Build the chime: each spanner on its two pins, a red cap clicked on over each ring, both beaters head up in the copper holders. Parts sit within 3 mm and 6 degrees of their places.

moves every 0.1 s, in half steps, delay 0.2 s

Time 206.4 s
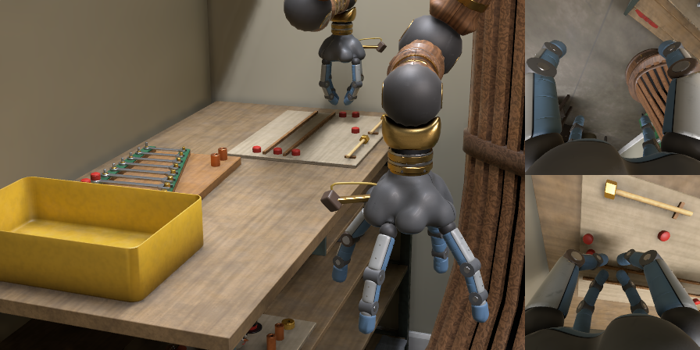C519 R554643850500600499419499441029t500475679i525500679m500524678r475500679e524565751 L541637528500600501421500561196t500610679i610500679m500390679r390500679e568568627

R527516525
R511516511
R502508504
hold
R502498498
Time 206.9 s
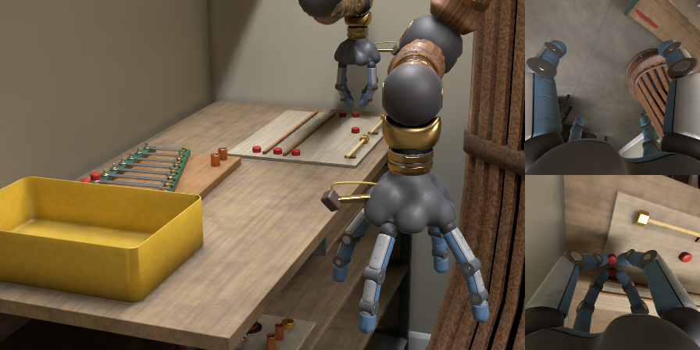C519 R565648859499600499420499441030t500475679i525500679m500525678r475500679e532561763 L541637528500600500421500561196t500610679i610500679m500390679r390500679e568568627

hold
hold
hold
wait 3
R500516500
R500532498502500500500
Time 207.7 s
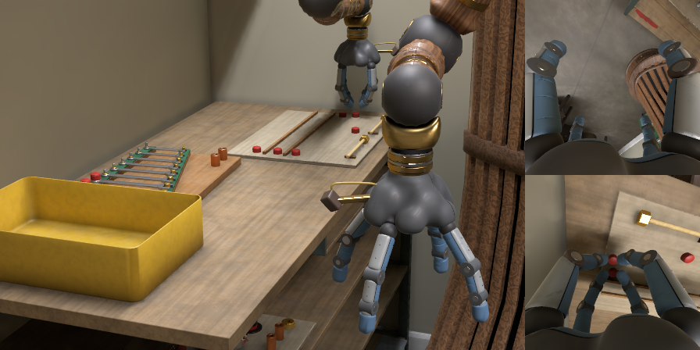C519 R565648860500600500419500441030t500475679i525500679m500525678r475500679e532561762 L541637527500600500421500561196t500610679i610500679m500390679r390500679e568568627

R502532498
R502522498
R502510500
R502502498500500500500
hold
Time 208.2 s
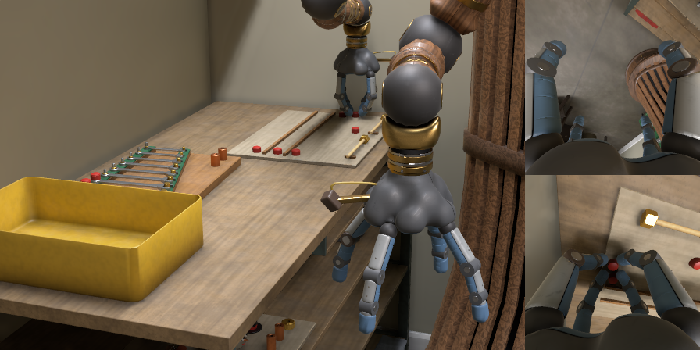C519 R564655860500600501420500441030t500475679i525500679m500525678r475500679e534562762 L541637528500600500421500561196t500610679i610500679m500390679r390500679e568568627

hold
R502500498t500503500i498500500m500498500r503500500
R502502500t500505500i496500500m500496500r505500500
R502502500t500505500i496500500m500496500r506500500
Rt500505500i495500500m500495500r506500500
Rt500505500i495500500m500495500r506500499
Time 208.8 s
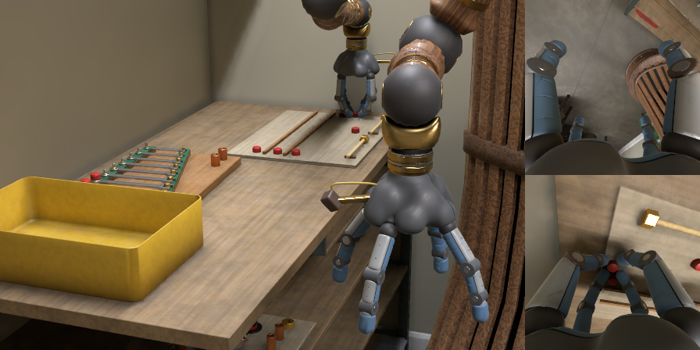C519 R564655860500600501420500441026t500478679i523500679m500523679r477500679e534562762 L541637527500600500421500561196t500610679i610500679m500390679r390500679e568568627

Rt500505500i495500500m500495500r507500499
Rt500501499i498500499m500498499r504500498
Rt500504497i494500496m500493496r508500496
Rt500507495i491500494m500490494r511500493
Rt500507496r510500494
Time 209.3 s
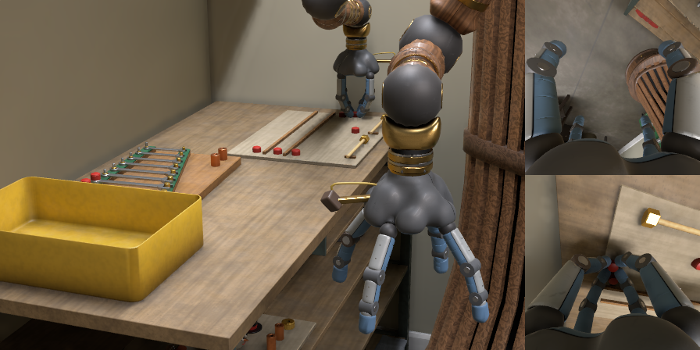C519 R564655860500600501420500441018t500482680i519500680m500520680r481500680e534562762 L541637527500600500421500561196t500610679i610500679m500390679r390500679e568568627

R502498496t500506497
R498478492r509500495e484498495
R489458485
R462458466
R439470441498502500500
